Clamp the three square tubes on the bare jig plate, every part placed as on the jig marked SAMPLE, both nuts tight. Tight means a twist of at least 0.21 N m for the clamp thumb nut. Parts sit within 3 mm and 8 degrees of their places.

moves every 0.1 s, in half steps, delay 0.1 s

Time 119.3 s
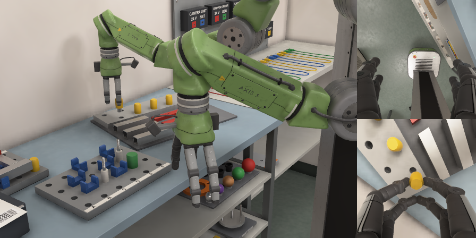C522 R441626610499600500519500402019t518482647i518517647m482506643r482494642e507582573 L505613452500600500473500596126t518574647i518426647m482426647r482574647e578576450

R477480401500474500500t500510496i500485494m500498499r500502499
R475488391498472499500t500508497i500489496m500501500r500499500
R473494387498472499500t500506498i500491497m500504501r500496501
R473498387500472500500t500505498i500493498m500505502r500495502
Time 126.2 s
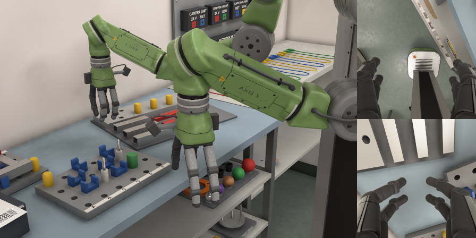C522 R442626586499600499545500411035t518475647i518525647m482525646r482475646e512586562 L505613452500600500473500596126t518574647i518426647m482426647r482574647e577576450

R540498609502526499500
R539498607500526500500
R536500602500524500500
R533500592502522499500
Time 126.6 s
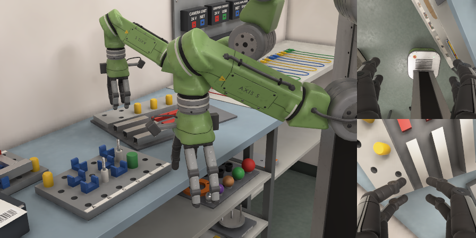C522 R450627610499600499527499404035t518475647i518525647m482525646r482475646e514585573 L505613452500600500473500596126t518574647i518426647m482426647r482574647e577576450

R530506579502520499500
R522514558502514499500
R516524535502508499500
R509522516
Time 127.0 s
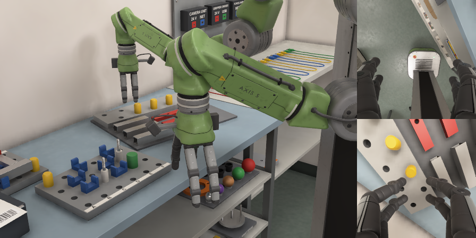C522 R455629625500600499515499401035t518475647i518525647m482525646r482475646e514584579 L505613452500600500473500596126t518574647i518426647m482426647r482574647e577576450

R504510505502502501500
hold
hold
hold
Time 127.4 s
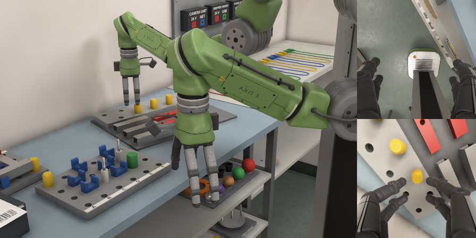C522 R456632627500600500513500401035t518475647i518525647m482525646r482475646e515585579 L505613452500600500473500596126t518574647i518426647m482426647r482574647e577576450

R503506497
R501516496
R501522496
R501520498
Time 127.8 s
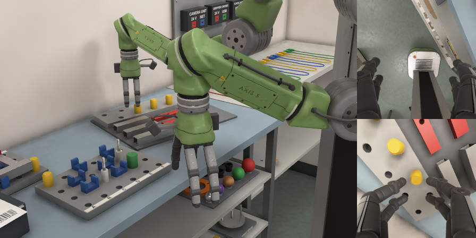C522 R456634626500600500513500401035t518475647i518525647m482525646r482475646e515586578 L505613452500600500473500596126t518574647i518426647m482426647r482574647e577576450

R504518499
R504512499
hold
hold
